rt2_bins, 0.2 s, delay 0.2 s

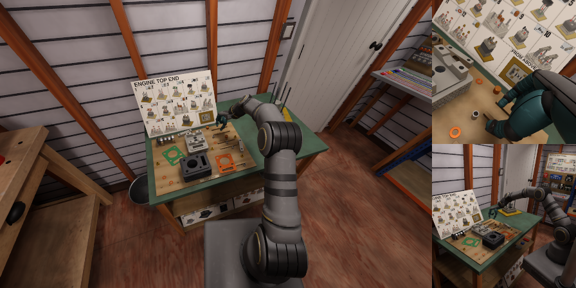R 618 98 93, -17 28 -94, 88 48 -1, 13, tips 13 21 104, 13 58 105, 5 37 62. Base. Camera 18 154 656, 65 -4 -76, -6 -100 0

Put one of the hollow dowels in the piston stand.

0 128 128 125 128 128 128 213 128 128 128 128 128 128 128 128 128 128 128 128
